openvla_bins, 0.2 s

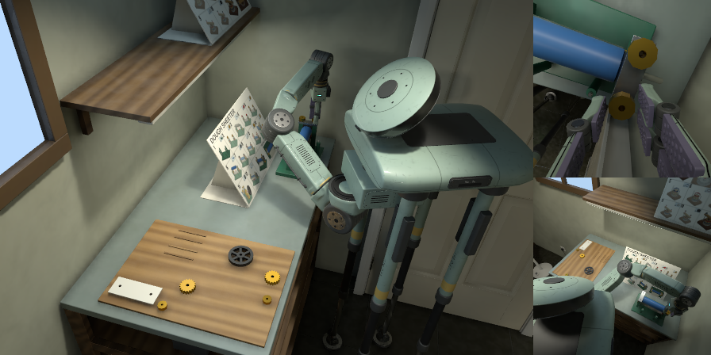R 200 -247 1825, -3 79 61, -3 -61 79, 32. Base. Camera 1082, 3 -79 -61

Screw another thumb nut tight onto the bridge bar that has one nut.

128 128 128 130 67 81 69 128 128 128
